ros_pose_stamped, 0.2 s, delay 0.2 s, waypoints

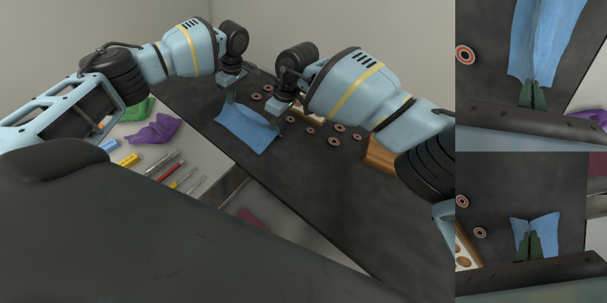R 581 21 867, 0 -1 -100, -94 34 0, 2. L 651 206 864, 0 0 -100, -94 35 0, 3. Base. Head 23 57. Camera 192 27 1257, 50 21 -84, 39 -92 0
right_pose: {position: {x: 0.5813, y: 0.0208, z: 0.8673}, orientation: {x: 0.574, y: -0.819, z: 0.001, w: 0.004}}
right_gripper: {position: 0.0023}
left_pose: {position: {x: 0.6512, y: 0.2058, z: 0.8639}, orientation: {x: 0.572, y: -0.820, z: 0.001, w: 0.001}}
left_gripper: {position: 0.0028}
base: {forward: 0.0000, left: 0.0000, turn_left: 0.000}
head: {pan: 0.400, tilt: 0.999}

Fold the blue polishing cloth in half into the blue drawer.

right_pose: {position: {x: 0.5790, y: 0.0209, z: 0.8893}, orientation: {x: 0.576, y: -0.817, z: -0.002, w: 0.006}}
right_gripper: {position: 0.0001}
left_pose: {position: {x: 0.6499, y: 0.2063, z: 0.8869}, orientation: {x: 0.572, y: -0.821, z: 0.003, w: 0.001}}
left_gripper: {position: 0.0000}
base: {forward: -0.0002, left: -0.0004, turn_left: -0.001}
head: {pan: 0.406, tilt: 0.997}
